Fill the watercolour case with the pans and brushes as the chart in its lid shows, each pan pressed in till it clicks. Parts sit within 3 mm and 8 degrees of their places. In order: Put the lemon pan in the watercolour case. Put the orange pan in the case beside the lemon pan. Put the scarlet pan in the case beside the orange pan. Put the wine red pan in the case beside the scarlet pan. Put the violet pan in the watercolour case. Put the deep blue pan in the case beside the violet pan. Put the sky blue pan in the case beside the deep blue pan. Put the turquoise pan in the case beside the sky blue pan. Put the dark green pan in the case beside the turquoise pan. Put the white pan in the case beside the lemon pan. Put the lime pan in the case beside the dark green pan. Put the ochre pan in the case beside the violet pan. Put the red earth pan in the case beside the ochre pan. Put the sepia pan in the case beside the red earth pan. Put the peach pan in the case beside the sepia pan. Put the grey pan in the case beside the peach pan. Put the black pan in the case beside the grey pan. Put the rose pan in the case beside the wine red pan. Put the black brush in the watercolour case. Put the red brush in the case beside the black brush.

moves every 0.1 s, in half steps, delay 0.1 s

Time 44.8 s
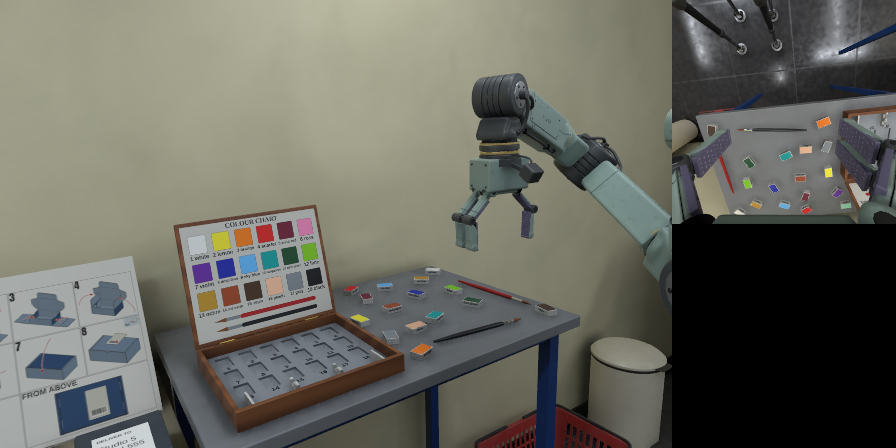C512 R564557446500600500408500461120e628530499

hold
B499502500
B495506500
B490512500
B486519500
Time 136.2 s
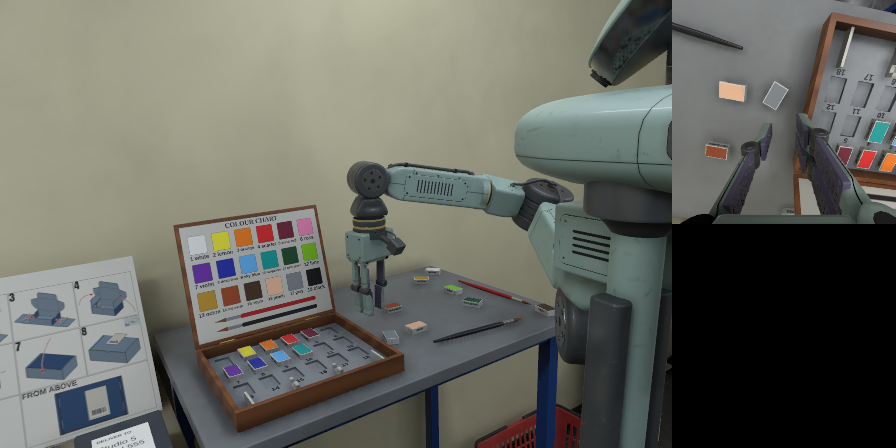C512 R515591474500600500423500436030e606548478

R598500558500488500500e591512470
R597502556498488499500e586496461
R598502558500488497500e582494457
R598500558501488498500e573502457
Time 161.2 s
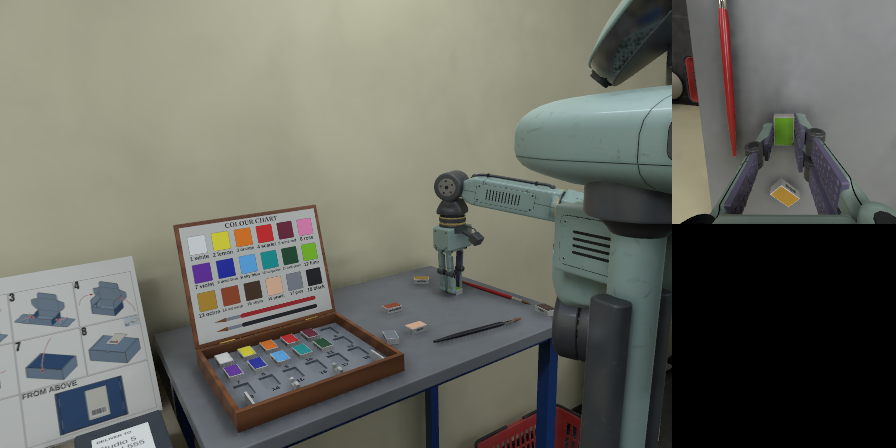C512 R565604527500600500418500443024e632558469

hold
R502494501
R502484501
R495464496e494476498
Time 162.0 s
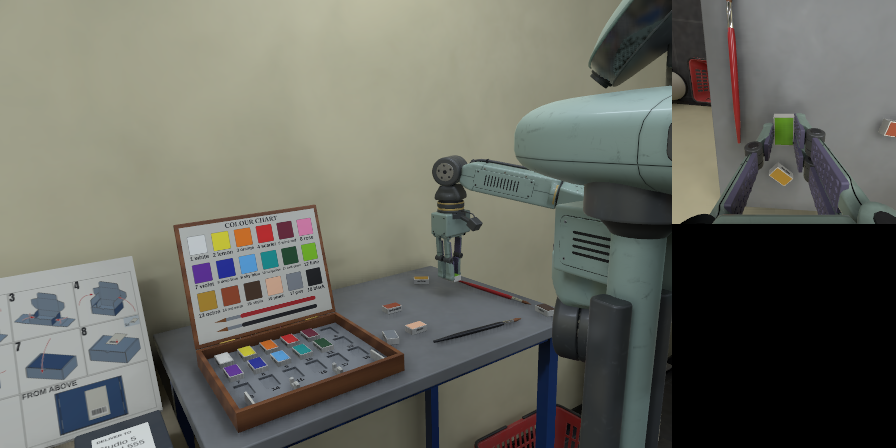C512 R560592523500600500417500444024e629551469

R425490431498502499500e477482509
R425498431497504500500e471486512
R422500428e471488512
R425500428499502502500e464488514
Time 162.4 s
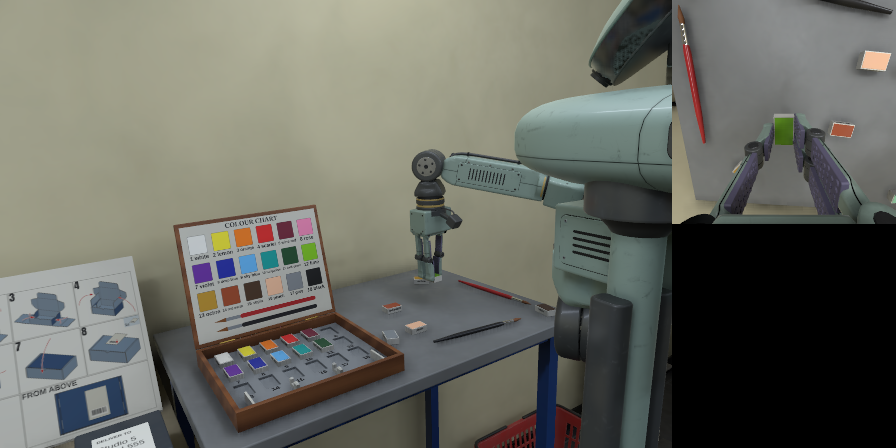C512 R545589509501600500416501446024e623547471

R424500429500502500500e460488516
R422502428500502500500e454486516
R421500427499504502500e447484515
R422500428e444486516
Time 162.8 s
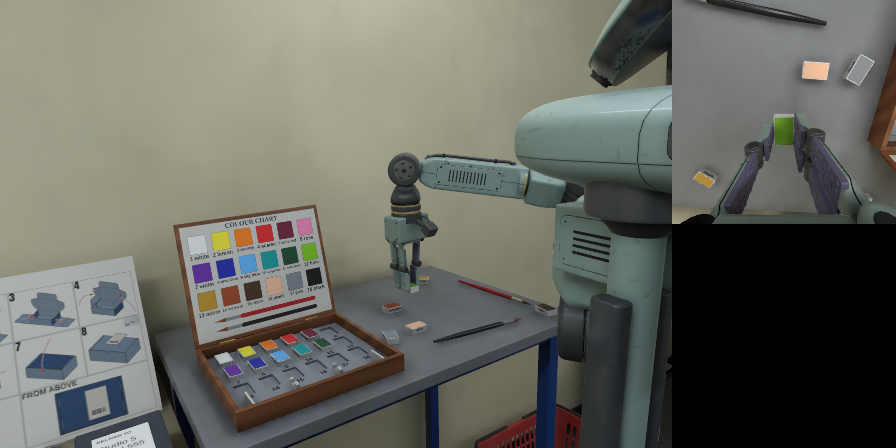C512 R528590493501600500415501447024e613544475

R424500429499502502500e440484515
R424500429500502500500e437482512
R425500428500504500500e431482510
R424502429e425484507
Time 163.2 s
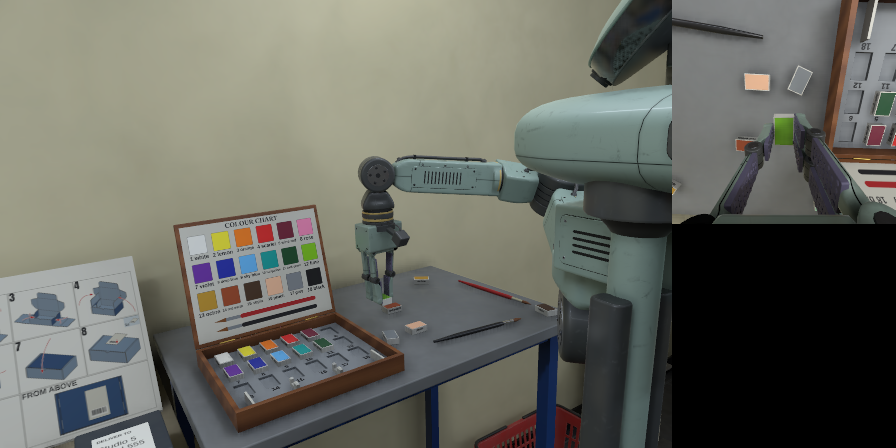C512 R512590478501600500414501449024e599540477

R424504429499502502500e420504513
R433512437499502502500e425526517
R450526454
R471532472
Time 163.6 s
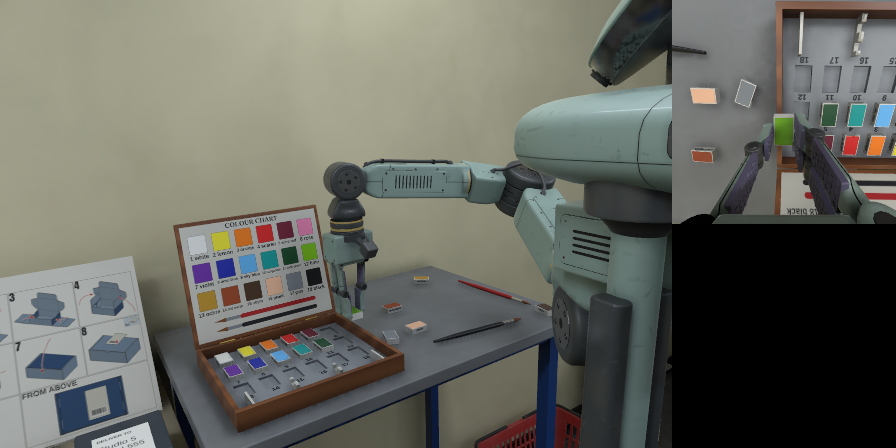C512 R497592464501600500413501450024e583542480

R489526488
R497520497
R500512500
R502506501
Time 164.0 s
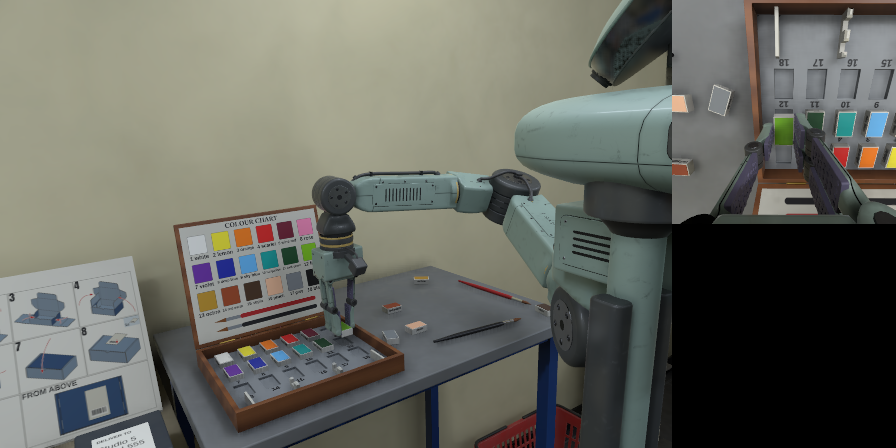C512 R494597461500600500413500451024e582544481

R502502501
hold
hold
R500508500
R500516497
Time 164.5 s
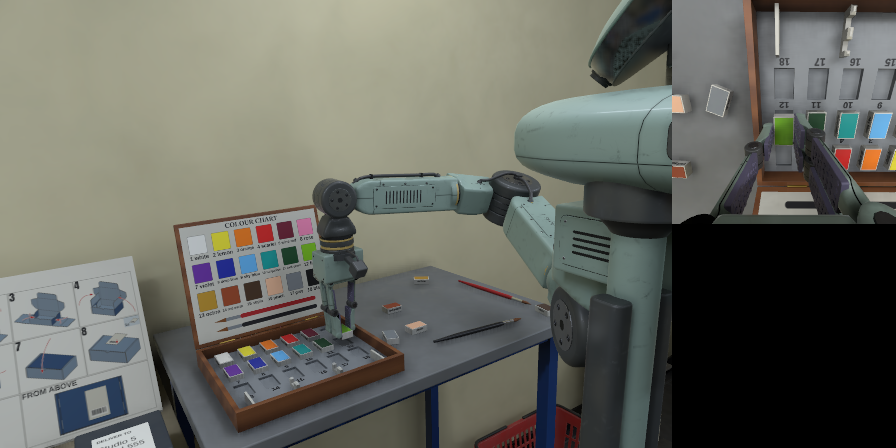C512 R494598461500600500413500450024e582545481

R500518497
R500516500
R502516501
R500518500
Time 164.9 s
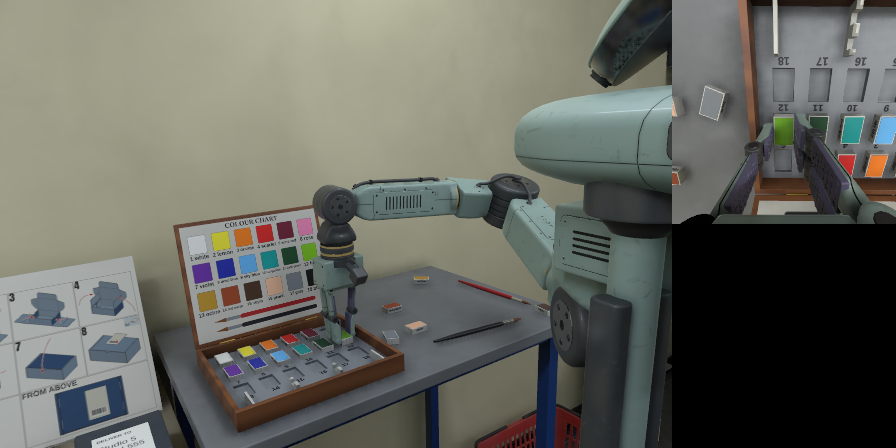C512 R494601461500600500413500450024e582547481

R500524500
R500532500
R500534500
R500532500
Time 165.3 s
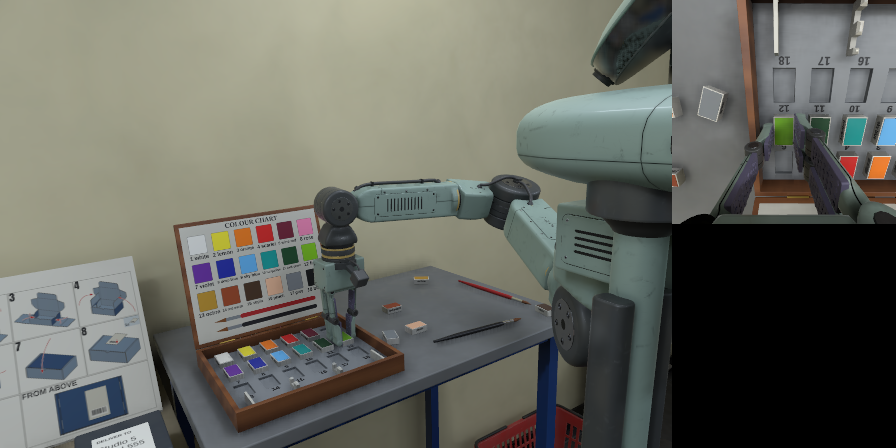C512 R494602461500600500413500451024e582547482

R500514500
R500500500e500492497
R500496500
hold
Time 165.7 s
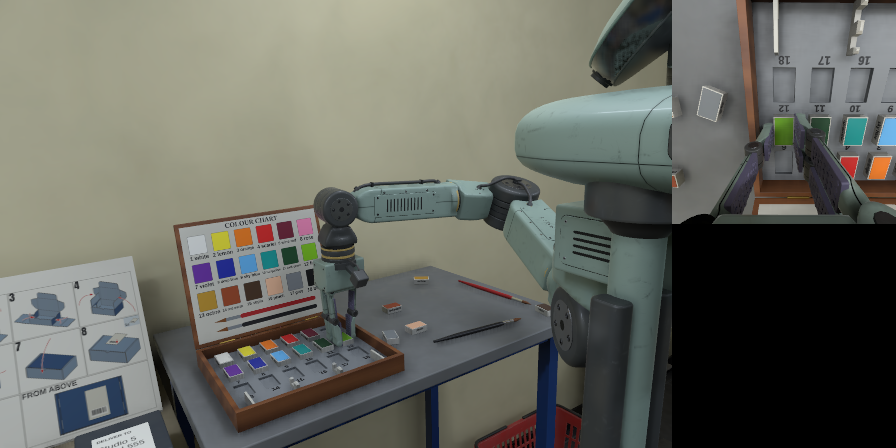C512 R494602461500600500413500451024e582546481

hold
R498494499500500500510
R500494500500500500506
R500496500
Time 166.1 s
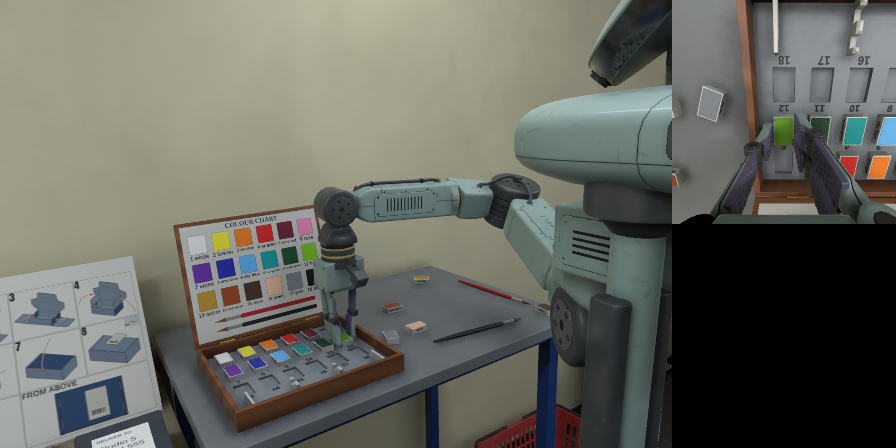C512 R494601461499600500413500451030e582546481

hold
R500494500
R500480500
R505466510500498500500
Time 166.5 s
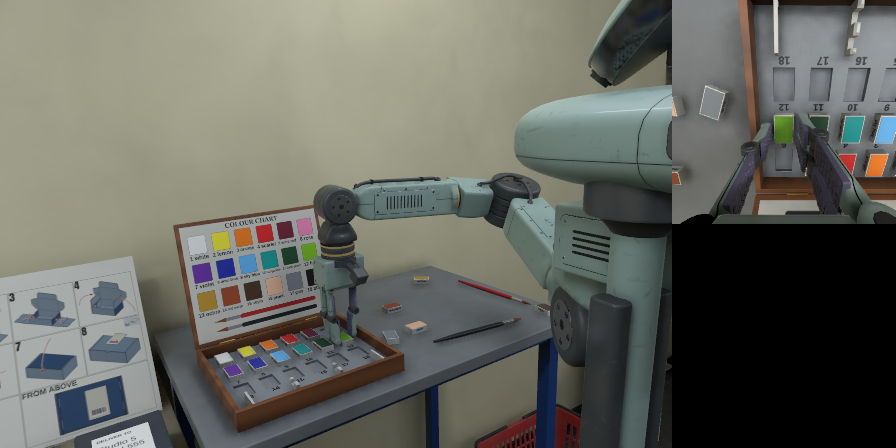C512 R494598461500600500413500450030e582545481

R518456528500492500500
R534460553500484500500
R548476576498478499500e551508499
R555492589498474499500e555516500
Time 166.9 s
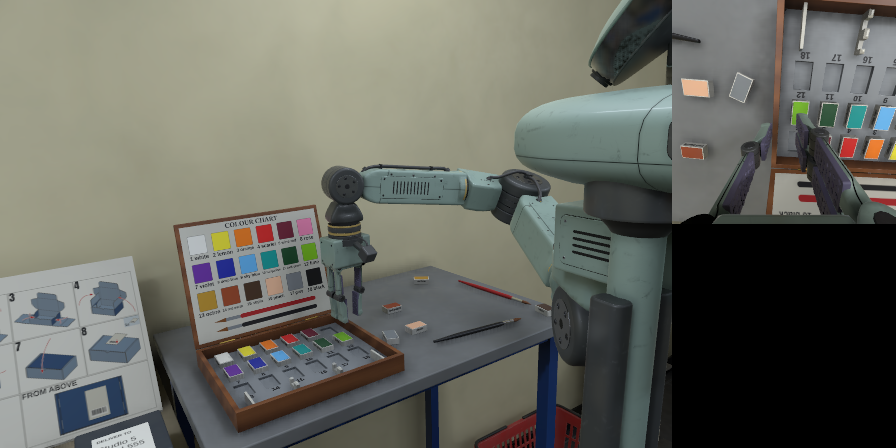C512 R501591471500600500419500442030e590545480

R557498593501472498500e555520500
R555500589503474500500e548522499
R557500591500474500500e544522498
R557500593500472500500e539518497
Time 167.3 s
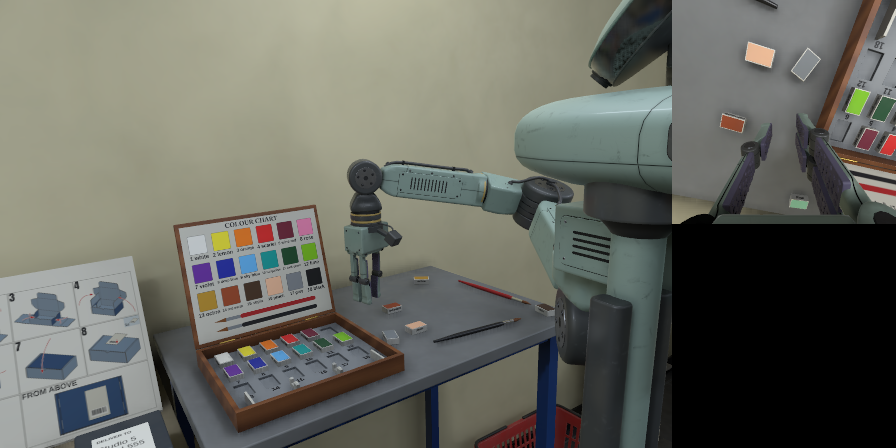C512 R513591491500600499432499427030e600550480

R555500592501472498500e536498491
R557502591501472498500e532486488
R557500591503474500500e526494491
R557500591503474500500e520506496
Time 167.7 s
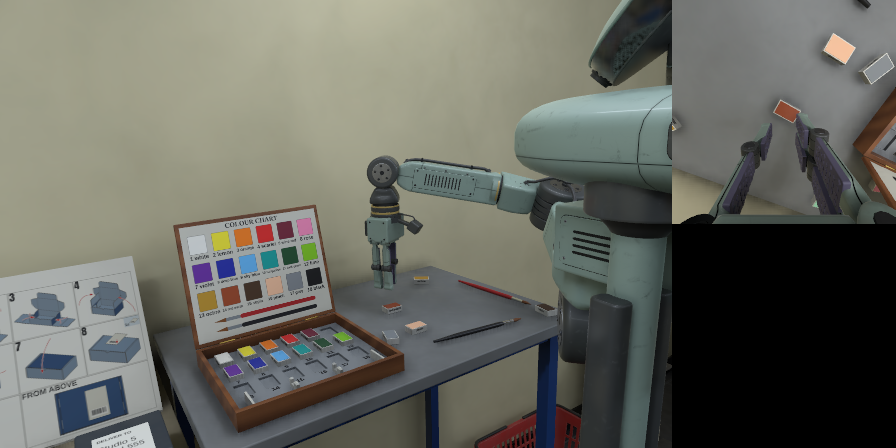C512 R525591511500600499448499415030e607549479

R555500589501472498500e511512499
R555502589501472498500e504510501
R555502589500474500500e497508503
R554500591502474501500e490504505
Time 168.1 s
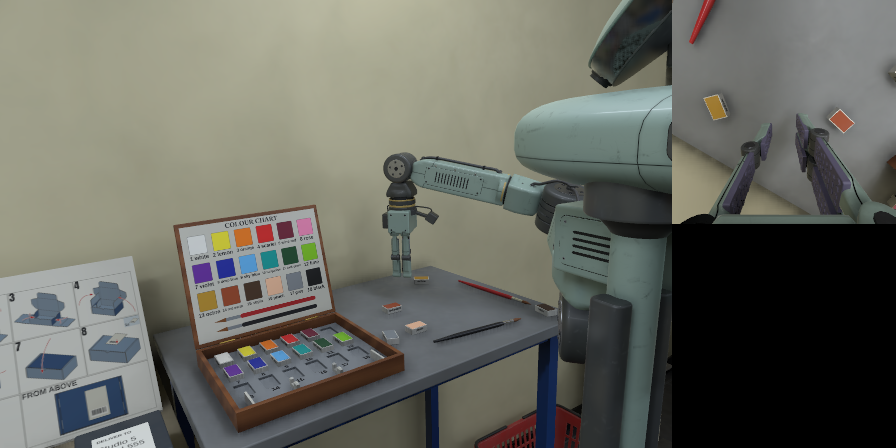C512 R537591530500600499466499406030e608552479

R555502592503472500500
R549510581503474500500
R538522564501480498500
R523526541501488498500
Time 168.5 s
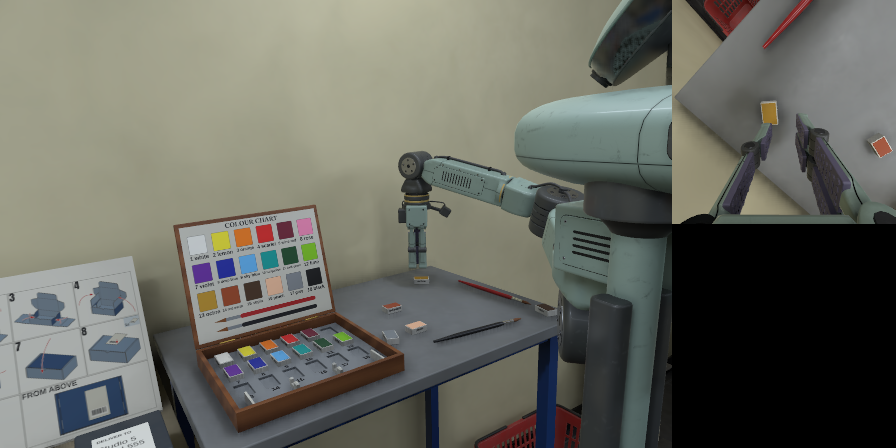C512 R548594548500600499484499401030e604554481

R508522518
R500514503
R498510499
hold
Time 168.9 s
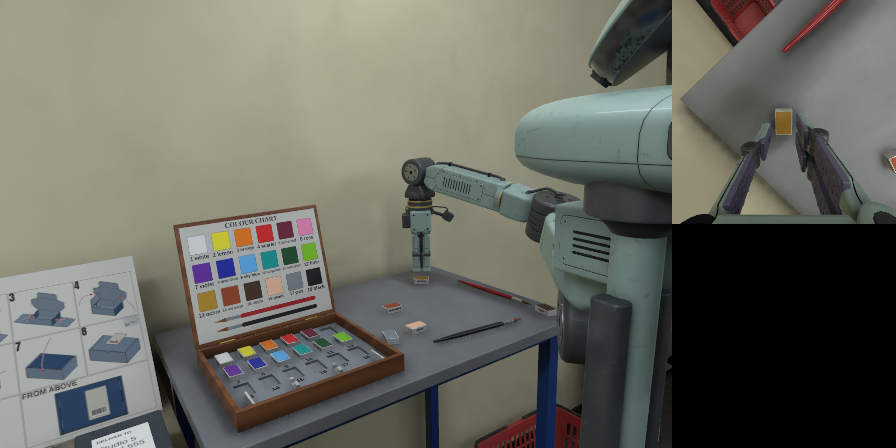C512 R549597549500600500485500401030e604556481

hold
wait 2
R499502502
R499510502500500500506
R500522500
